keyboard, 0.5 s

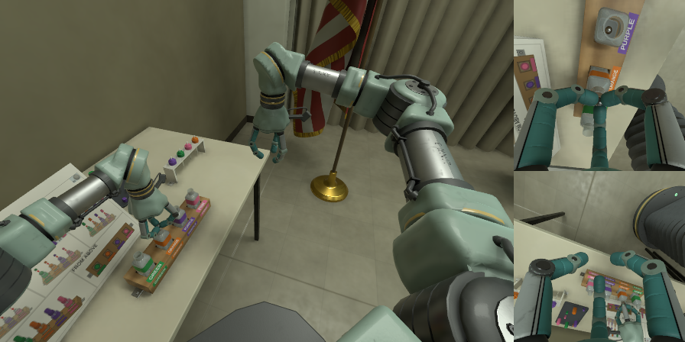R 38 378 529, 0 100 0, -44 0 -90, 35, tips 0 -26 146, 22 13 146, -22 13 146. L -282 545 392, 0 100 0, 92 0 39, 6, tips 0 11 130, 10 -5 130, -10 -5 130. Base. Camera 661, 0 64 77, 100 0 0

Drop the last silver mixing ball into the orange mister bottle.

L> a1 s1 x6 thumb 0 5 4 index 8 -4 8 middle -9 -5 8
